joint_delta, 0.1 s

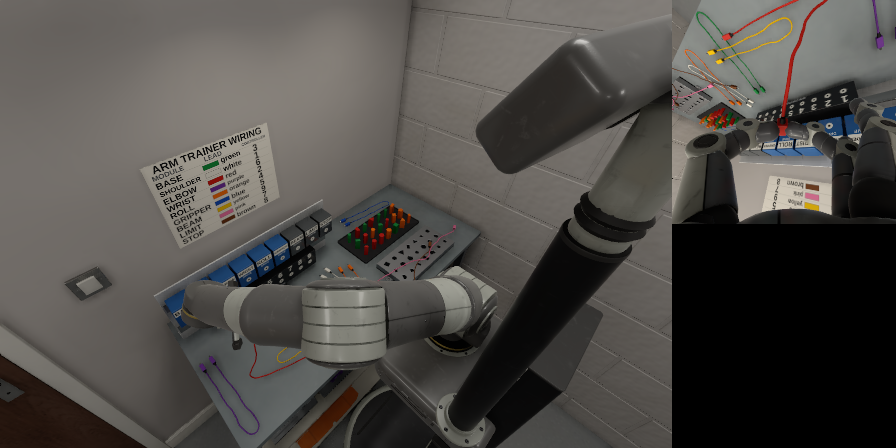R joints -88 50 -54 104 -4 55 -31, 504 290 282, 30 -42 -86, 62 77 -15, 6, tips 0 -18 156, 30 94 176, 0 11 161, -30 94 176. Torso joints 964. Base. Camera -52 457 1084, 55 -50 -67, -68 -73 -2

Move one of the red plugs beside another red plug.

R488552516540541401570494t500517489i500500501m500472481r500500500 B500500500
